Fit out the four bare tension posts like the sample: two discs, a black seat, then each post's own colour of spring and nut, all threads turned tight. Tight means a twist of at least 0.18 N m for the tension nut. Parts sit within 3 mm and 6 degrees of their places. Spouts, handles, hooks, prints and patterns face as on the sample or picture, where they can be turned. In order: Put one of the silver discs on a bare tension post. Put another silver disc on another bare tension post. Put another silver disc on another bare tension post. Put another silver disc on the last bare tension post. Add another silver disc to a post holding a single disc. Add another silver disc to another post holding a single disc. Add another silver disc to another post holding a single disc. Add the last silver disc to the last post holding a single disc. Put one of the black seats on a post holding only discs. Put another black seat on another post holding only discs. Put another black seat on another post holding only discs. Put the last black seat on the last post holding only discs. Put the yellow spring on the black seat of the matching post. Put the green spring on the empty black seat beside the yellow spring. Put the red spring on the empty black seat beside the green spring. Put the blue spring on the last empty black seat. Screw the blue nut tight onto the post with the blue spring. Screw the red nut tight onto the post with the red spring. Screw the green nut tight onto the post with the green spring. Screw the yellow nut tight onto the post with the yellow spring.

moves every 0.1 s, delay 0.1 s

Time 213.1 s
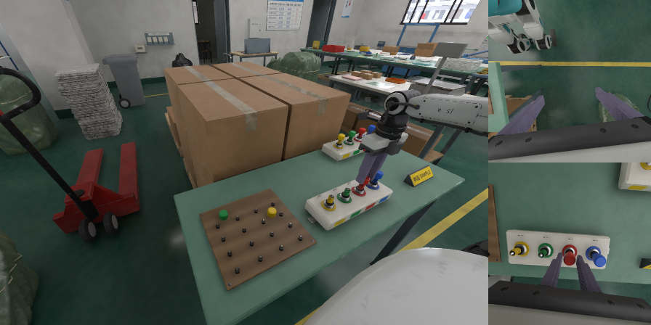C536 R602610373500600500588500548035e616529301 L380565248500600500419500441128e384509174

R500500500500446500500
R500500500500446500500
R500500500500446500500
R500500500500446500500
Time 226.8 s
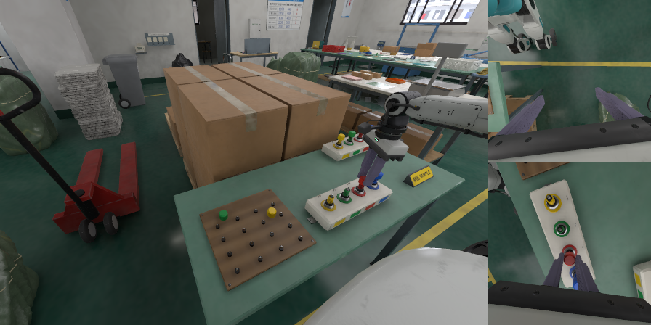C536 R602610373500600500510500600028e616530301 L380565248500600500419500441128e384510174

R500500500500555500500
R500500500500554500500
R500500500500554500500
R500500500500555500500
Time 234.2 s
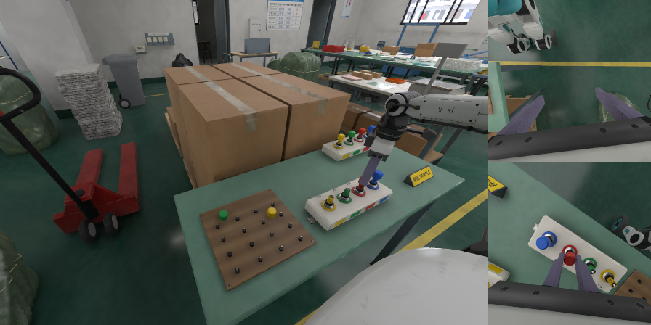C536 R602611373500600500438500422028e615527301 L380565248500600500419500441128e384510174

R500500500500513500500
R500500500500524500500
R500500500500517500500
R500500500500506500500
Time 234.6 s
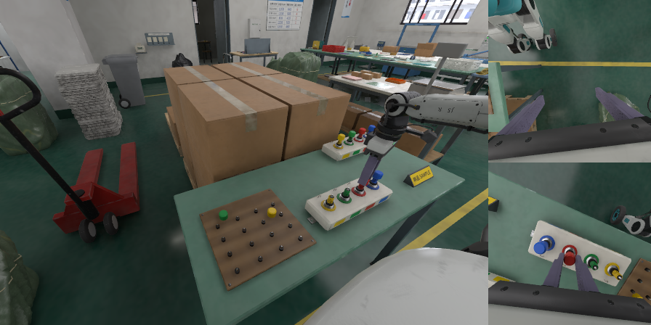C536 R602611373500600500423500436028e615526301 L380565248500600500419500441128e384510174

hold
hold
R500500500500501500510
hold
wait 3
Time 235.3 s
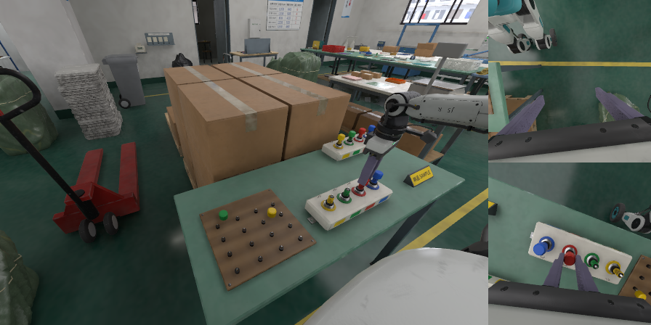C536 R602611373500600500422500437027e615526301 L380565248500600500419500441128e384510174

hold
hold
hold
R500487500500499500500
R497474500500497500500
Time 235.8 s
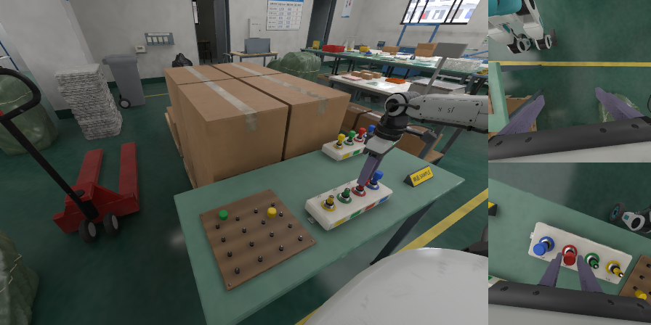C536 R602611373500600500422500438037e615526301 L380565248500600500419500441128e384510174

R484477497500490500500
R470488494499484500500
R458498493499482500500e499510505
R450505492500481500500e498516508
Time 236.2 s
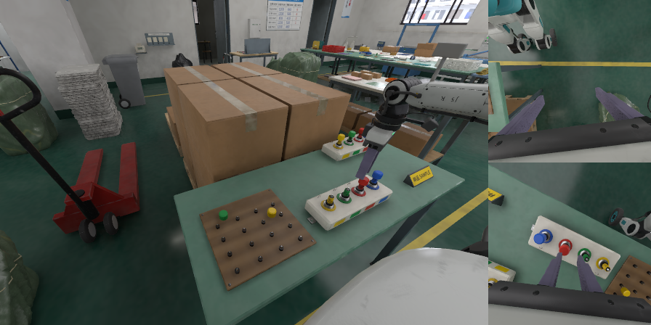C536 R595602372500600500431500427037e615525301 L380565248500600500419500441128e384510174

R446508491500481500500
R446508490500481501500
R446508491500481501500
R446509491500481500500
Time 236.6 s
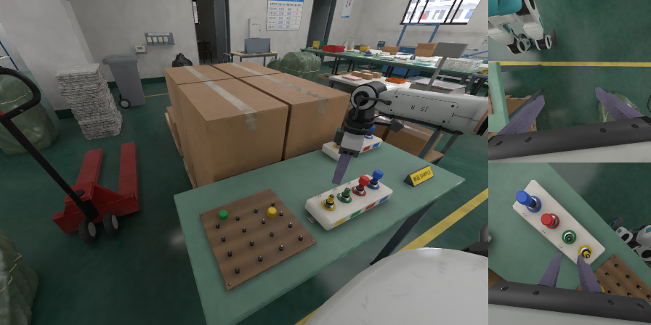C536 R572604368500600500455500411037e614534305 L380565248500600500419500441128e384509174

R446510491500482500500e477548523
R446510491499482500500e472542522
R446509491499481501500e466538522
R446510490500481501500
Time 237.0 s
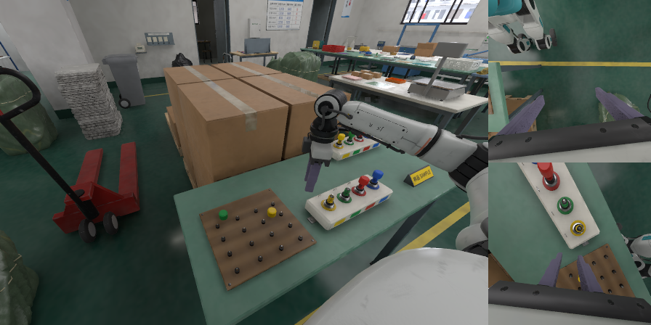C536 R548608364501600500482500402037e604554315 L380565248500600500419500442128e384509174

R446510490500481500500e464522519
R447509491500481500500e463513519
R447509491500482500500e464506518
R447510491500482501500e462506516
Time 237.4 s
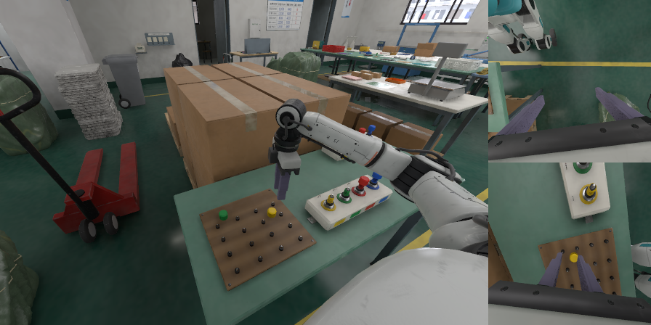C536 R524613359501600500512500401037e587565324 L380565248500600500419500441128e384509174

R446510491500481501500e460505514
R446510491500481501500e459502512
R447509491501482500500e457503509
R449510491501482500500
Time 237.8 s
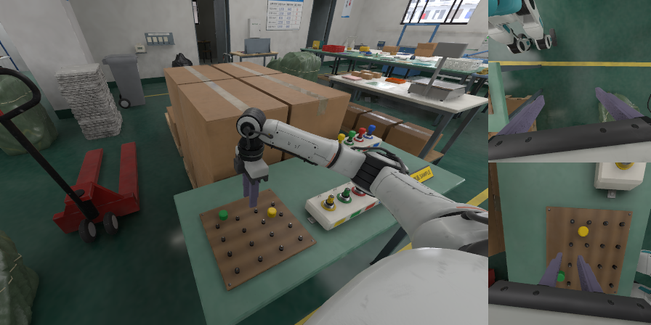C536 R500617355500600500540499408037e569567330 L380565248500600500419500442128e384509174

R459512493500481501500
R473512496500482501500
R487508498500489501500
hold
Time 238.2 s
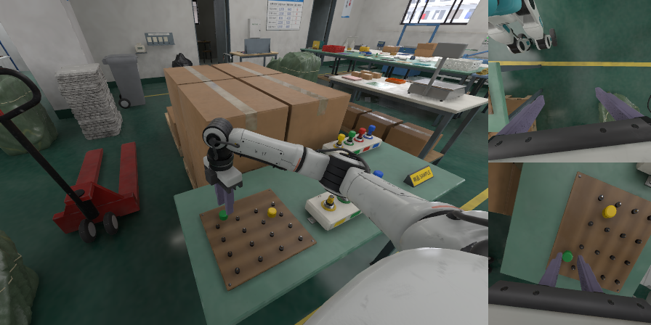C536 R482622351501600500564499423037e553569331 L380565248500600500419500441128e384509174

hold
hold
hold
R500511500
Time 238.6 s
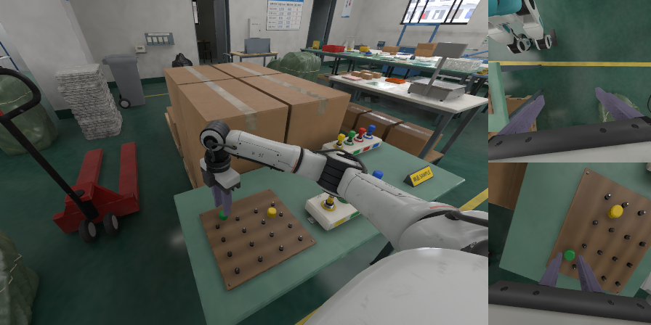C536 R481623351500600500567500425037e552569331 L380565248500600500419500442128e384510174

R499521500
R499519500
R500511500
R500505499
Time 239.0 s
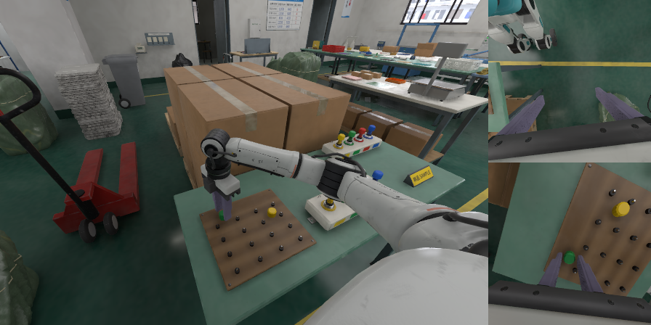C536 R481629351500600500566500425037e552571330 L380565248500600500419500441128e384510174

hold
R500500500
hold
R500500500500500500486
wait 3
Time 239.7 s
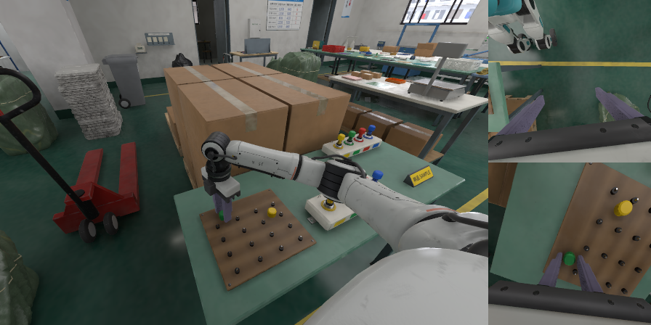C536 R481631351500600500566500425037e553572330 L380565248500600500419500441128e384510174

hold
hold
R500498500500500500493
R500486500500500500504
R502472501500499500500
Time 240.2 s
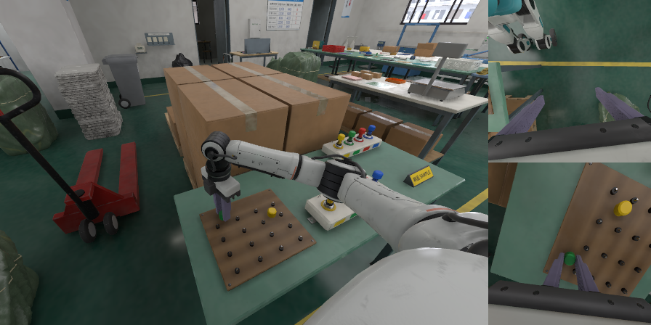C536 R481630351500600500566500425028e553572330 L380565248500600500419500441128e384510174

R509468501500494500500
R520470502500488500500e518481506
R535479504500483500500e534478504
R548487506499481500500
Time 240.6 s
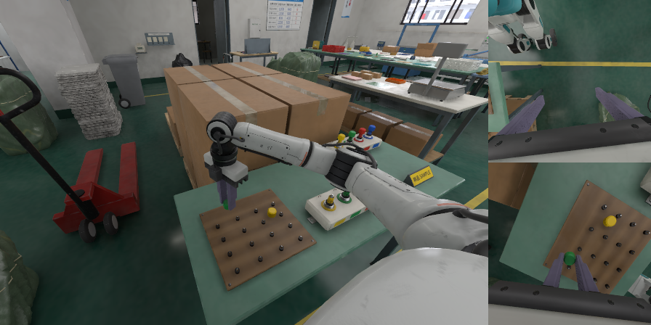C536 R487616352500600501576501434028e557566332 L380565248500600500419500442128e384510174

R553491506499481500500
R554492506500482499500
R553491507500482499500
R553491507499481499500
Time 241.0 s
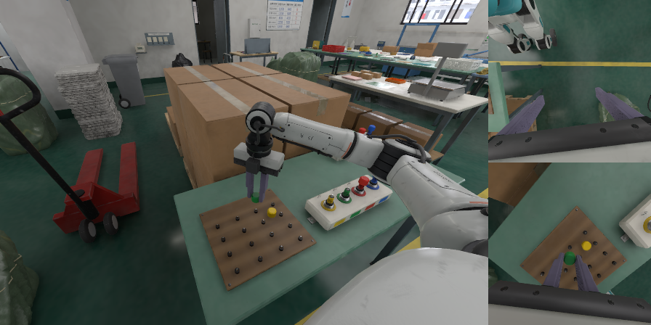C536 R511612355500600501591501459028e578559330 L380565248500600500419500442128e384510174

R553491506499481499500
R553491506500481500500
R553492507500481500500
R554491507500481500500
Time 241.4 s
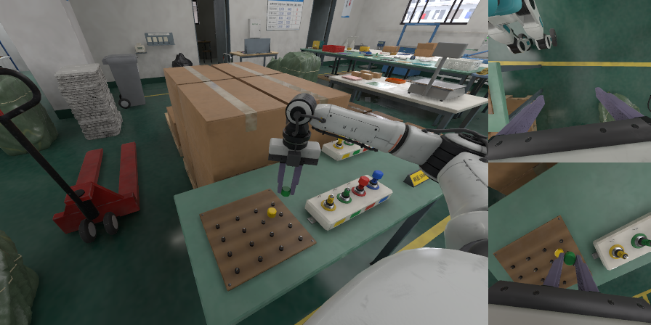C536 R534608358500600500599500487028e597551321 L380565248500600500419500441128e384510174

R554491506500481499500
R553492507500481499500
R553495507500481500500
R554497507500481500500
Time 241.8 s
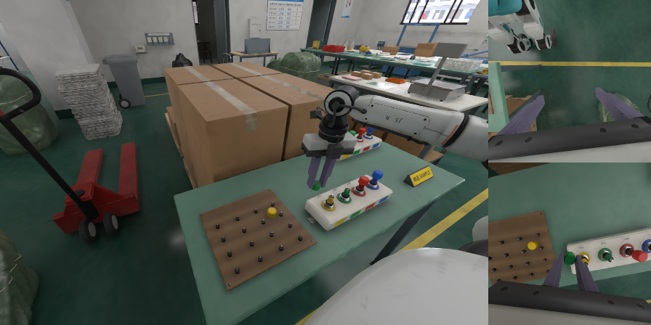C536 R558605362500600500599500516028e610542310 L380565248500600500419500441128e384510174

R554499506500481499500
R551501506500481499500
R539507505500480500500
R525511503500482500500
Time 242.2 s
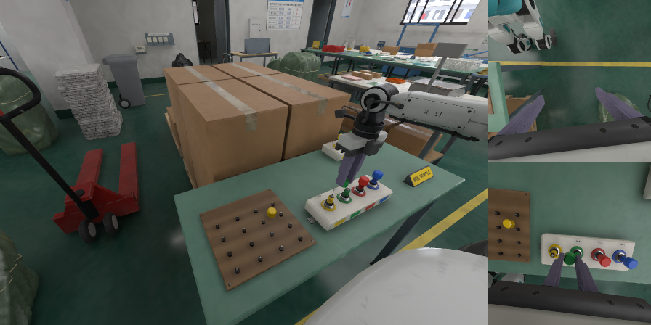C536 R581605364500600500590500543028e617533300 L380565248500600500419500441128e384510174

R512508502501489499500
hold
hold
hold
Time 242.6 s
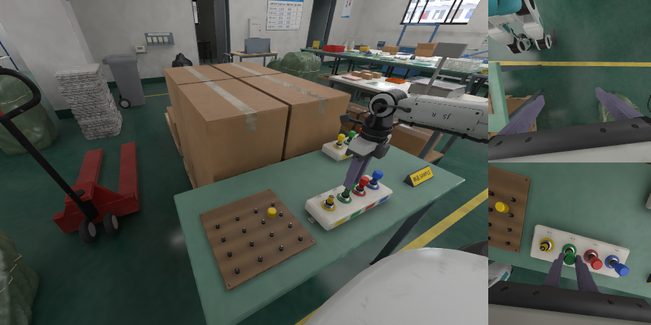C536 R586607365500600500583499555028e618532298 L380565248500600500419500441128e384510174

R500502500
R499504500
R499505499
R500505499
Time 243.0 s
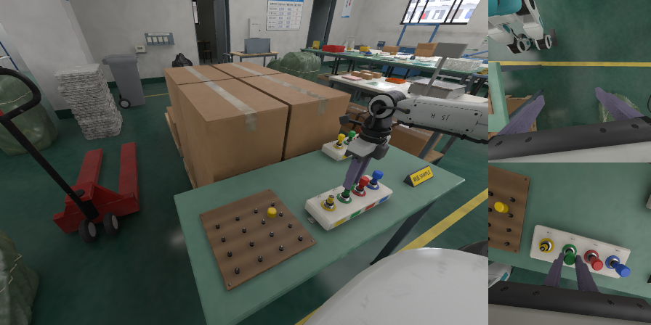C536 R585608365500600500583499555028e618532298 L380565248500600500419500441128e384510174

R501504500
hold
hold
R500501500500520500500
R500501500500541500500
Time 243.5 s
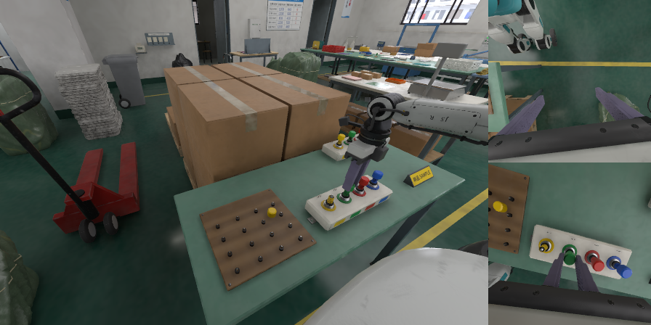C536 R585610365500600500583500555028e618532298 L380565248500600500419500441128e384510174

R500501500500548501500
R500501500500549501500
R500501500500549500500e500503501
R500501500499548500500
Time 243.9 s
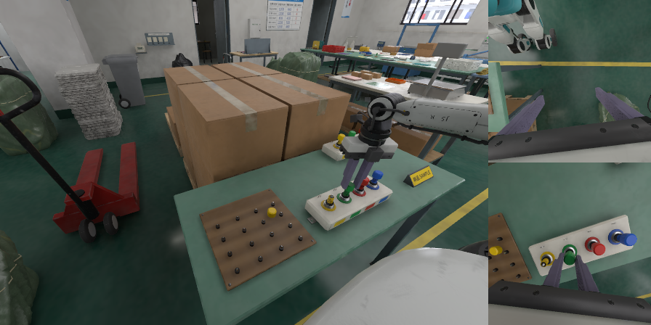C536 R585610365500600500600500491028e618531298 L380565248500600500419500442128e384510174

R500501500500548500500
R501501500500549500500
R501501500500549500500
R501501500500549500500
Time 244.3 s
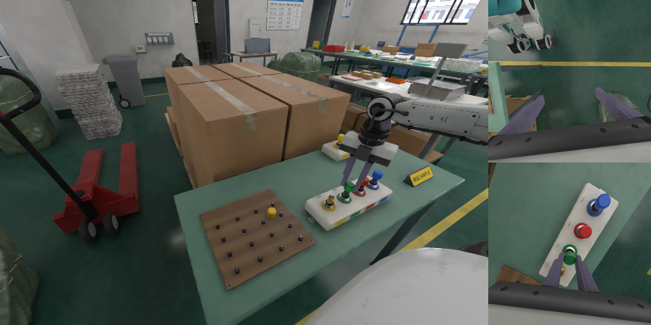C536 R585610365500600500567500426028e618532298 L380565248500600500419500441128e384510174

R501501500500548500500
R501501500500548500500
R501501500500549500500
R501501500500549500510e500504501
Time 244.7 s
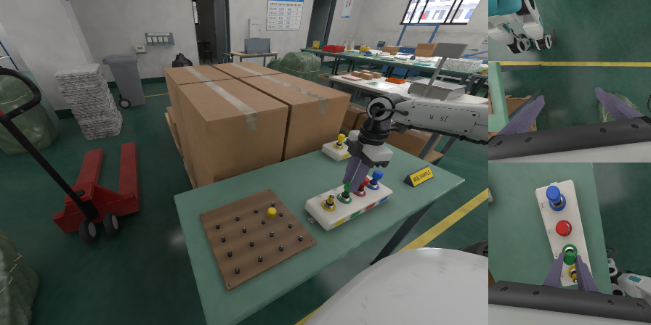C536 R585610365500600500500500400028e618531298 L380566248500600500419500441128e384510174

R501501500500548500506
R501501500500541500500
R501501500500505500500
R501500500500466500500
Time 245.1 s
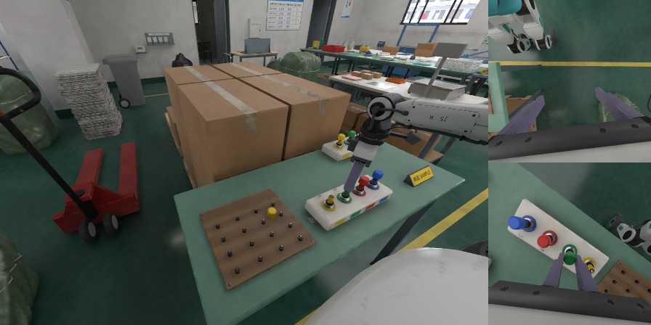C536 R585610365500600500435500424031e618532298 L380565248500600500419500441128e384509174

R499499500500449500500
R499500500500446500500
R499500500500445500500
R500500500500445500500
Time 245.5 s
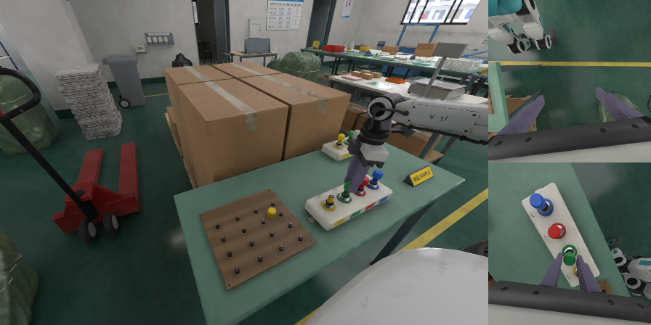C536 R585610365500600500495500400034e618531298 L380565248500600500419500441128e384509174

R500500500500446500500
R500500500500446500500
R500500500500446500500e501503499
R500500500500446500500
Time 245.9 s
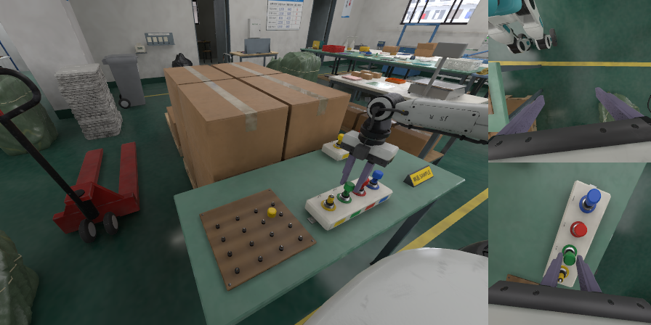C536 R585610365500600500570500429034e618531298 L380565248500600500419500441128e384509174

R500500501500445500500
R500500500500445500500
R500500500500446500500
R500500500500446500500
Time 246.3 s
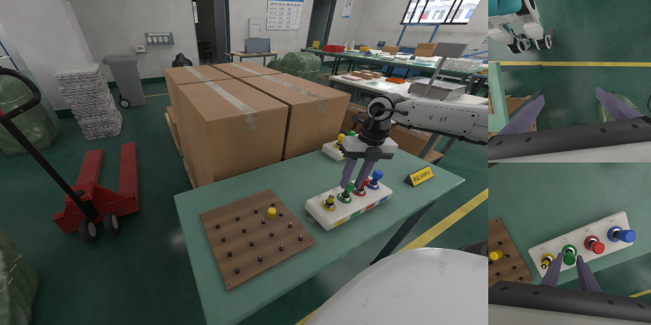C536 R585610365500600500600500504034e618532298 L380565248500600500419500441128e384509174

R500500500500446500500
R500500500500446500500
R500500500500445500500
R500500500500445500500e501503499
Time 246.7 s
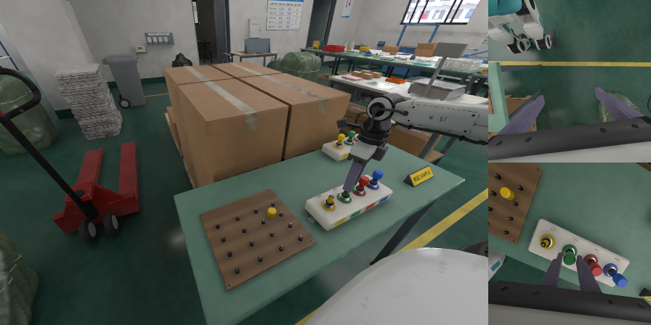C536 R585610365500600500564500577034e618532298 L380565248500600500419500441128e384509174

R500500500500446500500
R500500500500446500500
R500500500500446500500
R500500500500446500489
